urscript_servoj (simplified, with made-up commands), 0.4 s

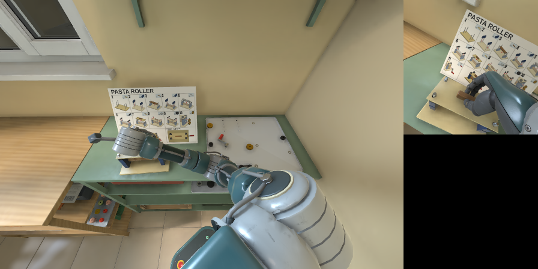R joints 33 16 -38 114 0 -105 75, 551 -45 126, 17 20 -97, 82 -56 3, 8, tips 16 35 124, 25 59 125, 7 59 125, -10 43 56, -22 42 51. Torso joints 722. Base. Head -39 50. Camera 113 -51 618, 50 -40 -77, -63 -78 0
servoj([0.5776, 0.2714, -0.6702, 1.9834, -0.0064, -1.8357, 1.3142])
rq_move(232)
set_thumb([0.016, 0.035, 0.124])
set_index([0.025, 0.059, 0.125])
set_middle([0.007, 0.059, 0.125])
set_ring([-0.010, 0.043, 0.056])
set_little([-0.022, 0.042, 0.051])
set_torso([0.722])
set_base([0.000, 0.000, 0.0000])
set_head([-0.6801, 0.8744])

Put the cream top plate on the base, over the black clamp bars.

servoj([0.5696, 0.2733, -0.6722, 1.9801, -0.0105, -1.8253, 1.3170])
rq_move(255)
set_thumb([0.017, 0.048, 0.120])
set_index([0.023, 0.053, 0.123])
set_middle([0.006, 0.052, 0.122])
set_ring([-0.011, 0.043, 0.056])
set_little([-0.022, 0.042, 0.050])
